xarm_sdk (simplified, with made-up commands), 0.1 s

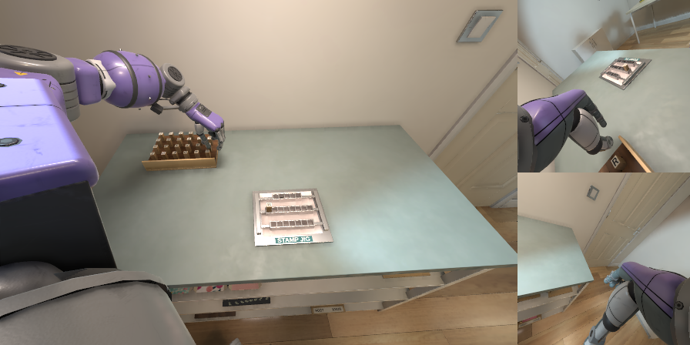R 440 -261 317, 0 0 -100, 100 0 0, 96, tips 15 -12 123, 21 106 124, 4 106 125, -13 107 122. L 394 533 93, 0 0 -100, -54 84 0, 10, tips 15 -30 124, 15 -65 125, 6 -44 74, -10 -40 66. Base. Head 46 47. Camera 144 57 526, 47 49 -74, 72 -69 0
right.set_servo_cartesian([440.5, -260.9, 316.6, 180.0, -0.1, 90.0])
right.set_gripper_position(850)
right.move_thumb(15.0, -12.0, 123.1)
right.move_index(21.1, 105.6, 124.2)
right.move_middle(4.0, 106.3, 125.3)
right.move_ring(-12.5, 106.7, 121.6)
left.set_servo_cartesian([394.2, 532.9, 92.5, 180.0, -0.1, -147.3])
left.set_gripper_position(87)
left.move_thumb(14.7, -29.5, 124.1)
left.move_index(15.0, -65.1, 125.4)
left.move_middle(6.2, -43.7, 73.9)
left.move_ring(-9.7, -40.0, 66.1)
base.move(0.0, 0.0, 0.0)
head.move(46.1, 47.4)

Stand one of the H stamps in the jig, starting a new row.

right.set_servo_cartesian([440.5, -260.9, 316.6, 180.0, 0.0, 90.0])
left.set_servo_cartesian([395.7, 564.8, 92.5, 180.0, -0.1, -127.3])
left.set_gripper_position(85)
left.move_thumb(14.8, -29.4, 124.1)
left.move_index(14.8, -64.8, 125.3)
left.move_middle(6.6, -43.0, 73.9)
left.move_ring(-9.7, -40.0, 66.2)
head.move(46.0, 47.4)
